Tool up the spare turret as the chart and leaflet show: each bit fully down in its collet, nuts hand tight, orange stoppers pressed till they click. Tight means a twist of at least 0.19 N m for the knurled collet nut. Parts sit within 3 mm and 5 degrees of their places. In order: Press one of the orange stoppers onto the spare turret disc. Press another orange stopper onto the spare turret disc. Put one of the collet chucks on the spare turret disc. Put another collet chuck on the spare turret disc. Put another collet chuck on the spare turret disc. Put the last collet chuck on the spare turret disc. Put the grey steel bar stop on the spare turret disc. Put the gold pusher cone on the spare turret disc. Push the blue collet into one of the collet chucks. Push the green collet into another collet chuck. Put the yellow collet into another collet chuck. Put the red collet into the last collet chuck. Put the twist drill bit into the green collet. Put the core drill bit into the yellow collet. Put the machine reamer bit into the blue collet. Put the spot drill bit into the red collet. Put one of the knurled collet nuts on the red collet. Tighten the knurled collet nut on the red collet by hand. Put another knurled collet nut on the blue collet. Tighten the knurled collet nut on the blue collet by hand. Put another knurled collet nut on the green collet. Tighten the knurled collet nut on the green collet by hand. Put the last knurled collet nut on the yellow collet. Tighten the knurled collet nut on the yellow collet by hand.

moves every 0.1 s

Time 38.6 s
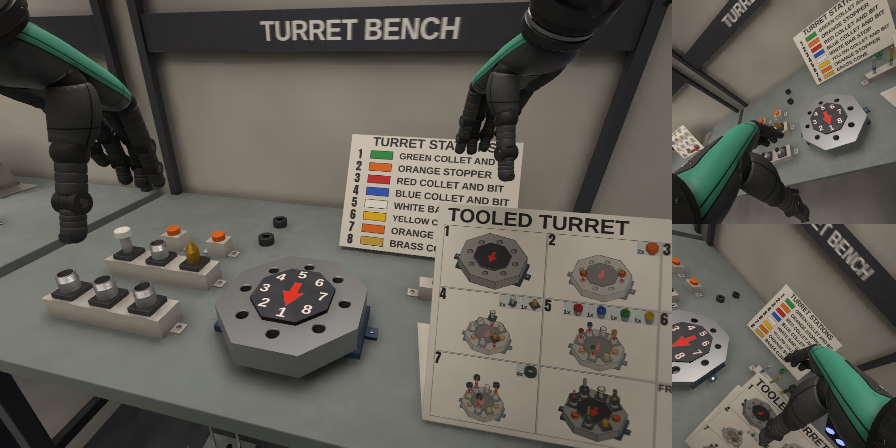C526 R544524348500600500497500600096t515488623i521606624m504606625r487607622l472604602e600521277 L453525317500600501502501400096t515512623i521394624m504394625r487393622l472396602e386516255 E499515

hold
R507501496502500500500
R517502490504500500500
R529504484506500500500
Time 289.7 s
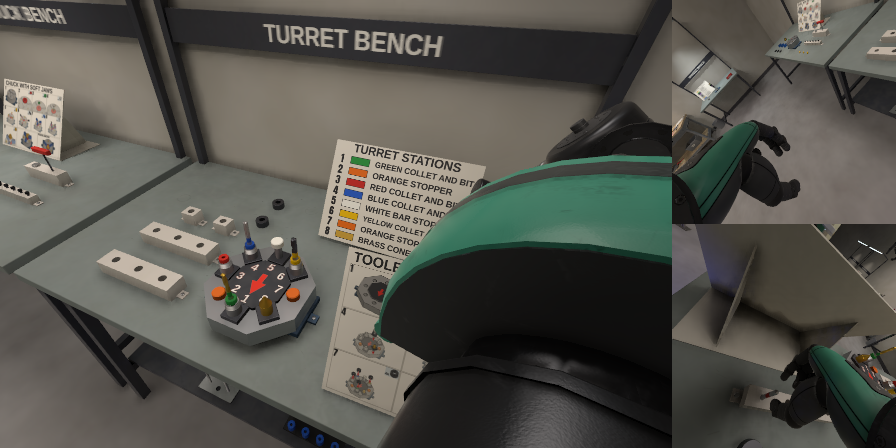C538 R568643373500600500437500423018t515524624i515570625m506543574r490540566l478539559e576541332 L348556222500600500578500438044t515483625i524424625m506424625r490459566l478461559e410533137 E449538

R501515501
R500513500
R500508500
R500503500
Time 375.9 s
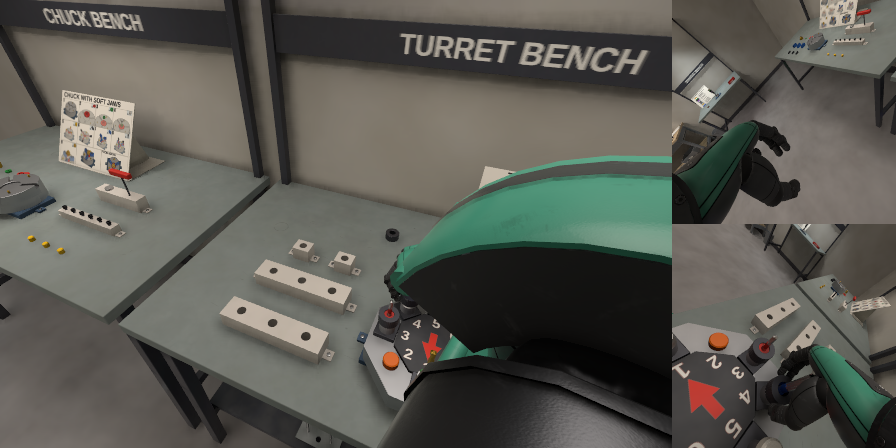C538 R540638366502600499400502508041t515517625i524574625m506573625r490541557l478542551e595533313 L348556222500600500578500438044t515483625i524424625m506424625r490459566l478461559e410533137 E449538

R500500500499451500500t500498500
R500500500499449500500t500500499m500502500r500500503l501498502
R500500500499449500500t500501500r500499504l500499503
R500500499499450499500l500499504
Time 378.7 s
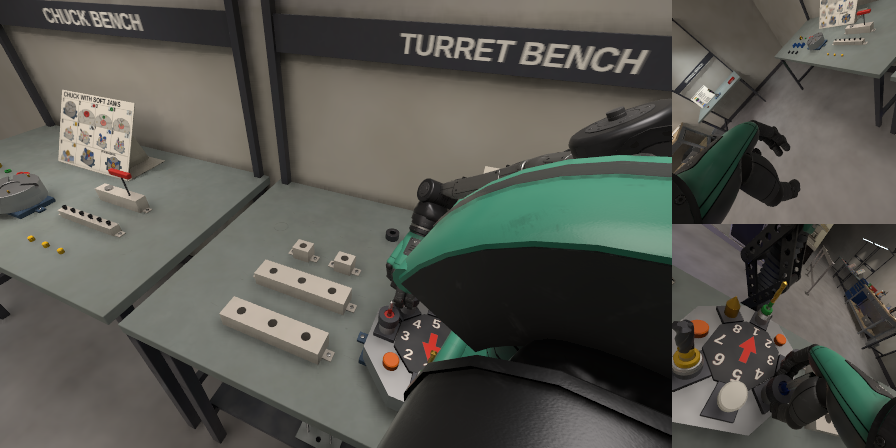C538 R540638365503600500442502419035t514522624i524571625m507572625r491540562l479539556e579539329 L348556222500600500578500438044t515483625i524424625m506424625r490459566l478461559e410533137 E449538

R499500499501551500500m499490497r500500497l500500498
R500500500501551500500
R499500500501550501500r500500497l500501498
R499500500501550501500
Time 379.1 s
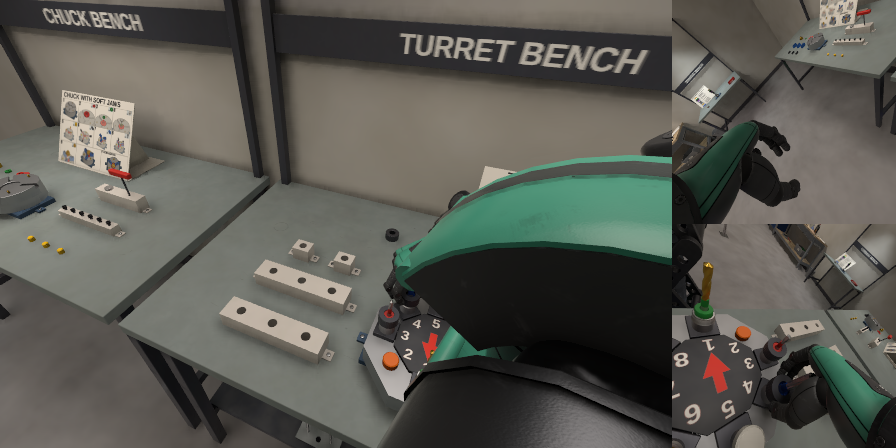C538 R540638365502600498401502487034t515522624i524570625m506571625r491540559l479540554e590536318 L348556222500600500578500438044t515483625i524424625m506424625r490459566l478461559e410533137 E449538

R499500501501549500500t501516496i499494499m500492498r499501498l500501498
R499499501501540500500t502518496i499493499l500501498
R499499501502529500500t502520496i499492499m500491498
R499499501501516500500t501517497i499493499m500492498r500501499
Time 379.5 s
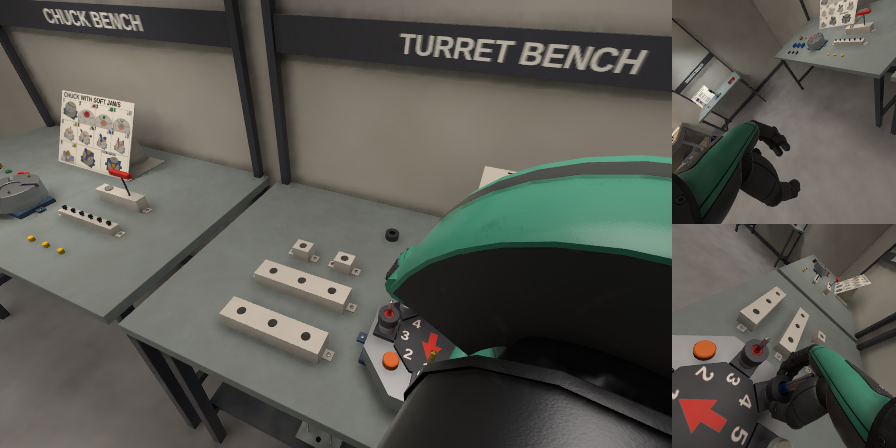C538 R540638366501600498408502539035t515521624i524570625m507571625r490541557l478541552e595531311 L348556222500600500578500438044t515483625i524424625m506424625r490459566l478461559e410533137 E449538

Rt501514497i499495499m500494498l500501499
Rr500501499
Rt501515497m499493498r500501499
Rt501512498m499495499
R500500500500498500500t500504500i500498500m500498500
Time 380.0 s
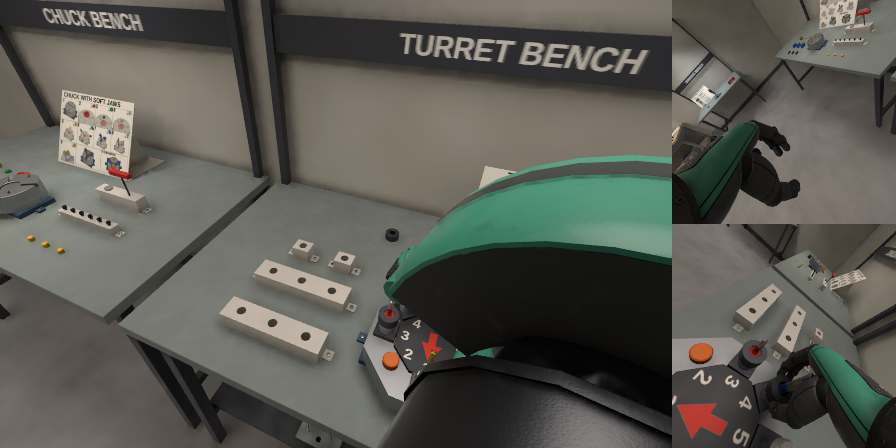C538 R539638365501600498408502540035t515521625i524570625m506571625r490542556l478542551e595530311 L348556222500600500578500438044t515483625i524424625m506424625r490459566l478461559e410533137 E449538

R500500500500495500500t500499500i500501500m501500500r500499501
R500500500500491500500t500499500i500502500m501502500
R500500500500485500500t500499500i500502500m500503500
R500500500500471500500t499498500i500503500m500503500
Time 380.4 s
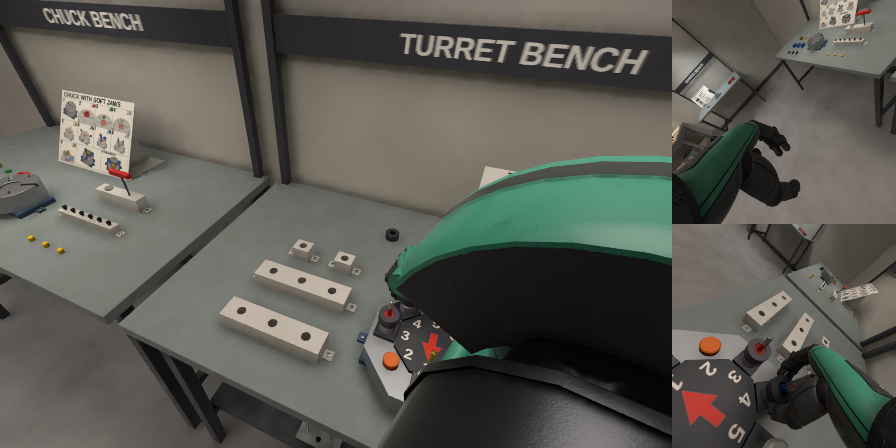C538 R540638365501600499404502528039t515518625i524572625m507573625r490541557l478542551e595532311 L348556222500600500578500438044t515483625i524424625m506424625r490459566l478461559e410533137 E449538

R500500499499458500500t499497500i500503500m500503500
R501500499499451500500
R500500500499450500500t500499500i500502500r500500503l500500502
R500500500499449500500t500501500r500499504l501498505
